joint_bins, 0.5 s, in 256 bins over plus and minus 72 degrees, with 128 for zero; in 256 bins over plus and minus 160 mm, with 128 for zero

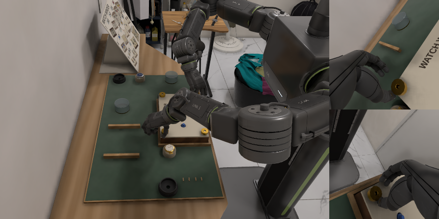R joints 96 54 -113 120 120 -54 -70, 355 -120 887, 1 0 -100, -49 87 0, 27, tips 6 22 103, 20 62 105, 5 62 105, -8 33 55, -18 33 50. L joints 104 34 -122 111 51 -47 77, 526 78 886, 0 0 -100, -94 35 0, 37, tips 10 -13 105, 20 -62 105, 5 -62 105, -8 -34 55, -18 -33 50. Torso joints 683. Base. Camera 552 684 1539, -6 -74 -67, -100 6 3

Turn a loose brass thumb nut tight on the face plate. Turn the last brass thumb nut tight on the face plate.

128 124 128 137 121 135 142 115 133 127 129 128 128 128 128 128 128 128 128 128 128 128 128 126 124 132 133 124 120 137 101 132 127 128 128 128 128 128 128 128 128 128 128 128 128 128 128 128 128 128
